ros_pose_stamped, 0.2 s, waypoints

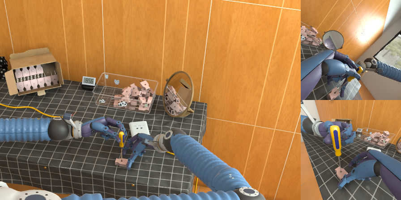R 676 -294 627, -31 56 -77, 88 47 -1, 37, tips 15 4 144, 15 78 142, 6 35 80, -9 31 70. L 666 -267 742, -42 -91 -2, -91 42 -3, 13, tips 17 -27 145, 24 -55 142, 7 -55 142, -9 -29 61. Camera -521 -616 1936, 76 15 -64, 22 -97 3
right_pose: {position: {x: 0.6762, y: -0.2936, z: 0.6273}, orientation: {x: -0.483, y: -0.806, z: -0.173, w: 0.295}}
right_gripper: {position: 0.0372}
right_thumb: {thumb_x: 0.0154, thumb_y: 0.0040, thumb_z: 0.1437}
right_index: {index_x: 0.0153, index_y: 0.0775, index_z: 0.1425}
right_middle: {middle_x: 0.0064, middle_y: 0.0347, middle_z: 0.0796}
right_ring: {ring_x: -0.0089, ring_y: 0.0313, ring_z: 0.0702}
left_pose: {position: {x: 0.6657, y: -0.2674, z: 0.7418}, orientation: {x: 0.375, y: -0.606, z: 0.388, w: 0.585}}
left_gripper: {position: 0.0130}
left_thumb: {thumb_x: 0.0175, thumb_y: -0.0267, thumb_z: 0.1449}
left_index: {index_x: 0.0239, index_y: -0.0550, index_z: 0.1422}
left_middle: {middle_x: 0.0071, middle_y: -0.0545, middle_z: 0.1425}
left_ring: {ring_x: -0.0088, ring_y: -0.0290, ring_z: 0.0614}

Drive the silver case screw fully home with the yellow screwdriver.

right_pose: {position: {x: 0.6765, y: -0.2939, z: 0.6277}, orientation: {x: -0.483, y: -0.806, z: -0.173, w: 0.295}}
right_gripper: {position: 0.0363}
right_thumb: {thumb_x: 0.0150, thumb_y: 0.0039, thumb_z: 0.1436}
right_index: {index_x: 0.0154, index_y: 0.0776, index_z: 0.1425}
right_middle: {middle_x: 0.0065, middle_y: 0.0345, middle_z: 0.0804}
right_ring: {ring_x: -0.0089, ring_y: 0.0314, ring_z: 0.0689}
left_pose: {position: {x: 0.6662, y: -0.2694, z: 0.7398}, orientation: {x: 0.308, y: -0.643, z: 0.319, w: 0.625}}
left_gripper: {position: 0.0001}
left_thumb: {thumb_x: 0.0183, thumb_y: -0.0565, thumb_z: 0.1414}
left_index: {index_x: 0.0213, index_y: -0.0401, index_z: 0.1363}
left_middle: {middle_x: 0.0053, middle_y: -0.0419, middle_z: 0.1352}
left_ring: {ring_x: -0.0088, ring_y: -0.0294, ring_z: 0.0611}
